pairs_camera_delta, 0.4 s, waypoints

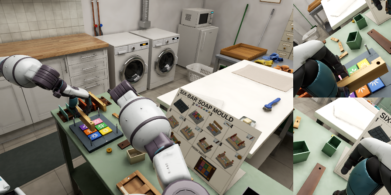R -23 130 934, -4 86 52, 75 -31 58, 26, tips 21 26 153, 22 90 155, 8 54 93. L -322 78 974, -4 85 52, -75 32 -57, 14, tips 21 -40 153, 33 -74 154, 9 -74 155. Base. Camera 728, 4 -86 -52

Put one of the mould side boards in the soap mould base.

R: position x=+0 y=+0 z=+0 grip=+1 thumb thumb_x=+0 thumb_y=+0 thumb_z=+0 index index_x=+0 index_y=+0 index_z=+0 middle middle_x=+0 middle_y=+0 middle_z=+0 | L: position x=-2 y=+15 z=-14 rotation rx=-0.5 ry=-0.2 rz=+0.3 grip=-14 thumb thumb_x=+1 thumb_y=-15 thumb_z=-4 index index_x=+0 index_y=+8 index_z=-2 middle middle_x=-1 middle_y=+8 middle_z=-3
